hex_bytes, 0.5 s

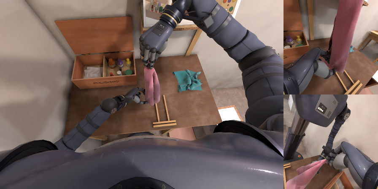R 31 350 280, -20 96 -20, -64 -28 -71, 0, tips 15 37 125, 24 49 125, 7 49 126, -10 43 56, -22 42 51. L 24 608 247, 74 67 -10, -13 0 -99, 24, tips 15 -27 124, 24 -66 125, 6 -66 125, -10 -40 66, -22 -39 60. Base. Head -6 66. Camera 783, 0 91 41, 100 0 0

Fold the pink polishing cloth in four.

800800800800800800FFF80080080080080080080080080080080080080080080081080C8017EA800813DFB7FE7B280080184E80180084E801800800800800800800800800800800800
